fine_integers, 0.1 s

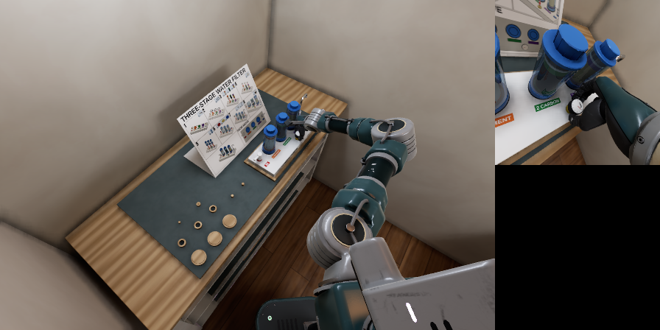R -43 -777 70, 1 1 -100, -2 -100 -1, 27, tips 14 26 124, 24 68 126, 6 67 125, -9 40 65, -22 39 59. Base. Camera 240 -22 954, -4 -56 -82, -100 7 0
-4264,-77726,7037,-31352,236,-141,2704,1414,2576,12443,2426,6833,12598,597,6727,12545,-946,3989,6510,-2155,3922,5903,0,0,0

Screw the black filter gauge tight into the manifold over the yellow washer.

-4264,-77769,7062,-30816,5812,-172,1085,1847,5432,11319,2226,5233,12098,595,5491,11941,-946,3970,6239,-2055,4022,5603,-3,-3,-2
